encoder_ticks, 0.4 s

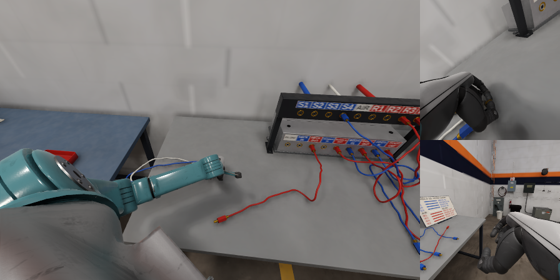R joints -36 42 38 134 20 -48 86, 394 -476 1065, 68 22 -70, 52 -81 25, 17, tips 17 24 106, 17 69 108, 6 43 74. L joints 14 32 -25 94 0 -68 73, 487 334 818, 11 -9 -99, -76 -65 -3, 0, tips 18 -39 105, 20 -56 107, 7 -45 63. Torso joints 387. Base. Head 42 42. Camera 105 56 1450, 55 50 -67, 67 -74 0
1636,2530,2481,3573,2275,1502,3022,17,17,24,106,17,69,108,6,43,74,2204,2416,1762,3122,2046,1277,2881,0,18,-39,105,20,-56,107,7,-45,63,387,0,0,2048,2527,2527

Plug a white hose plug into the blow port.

1635,2530,2482,3573,2275,1503,3021,17,16,25,107,17,70,108,6,43,74,2261,2362,1739,3063,2022,1269,2875,0,19,-47,101,21,-47,102,7,-45,63,387,0,0,2048,2527,2527
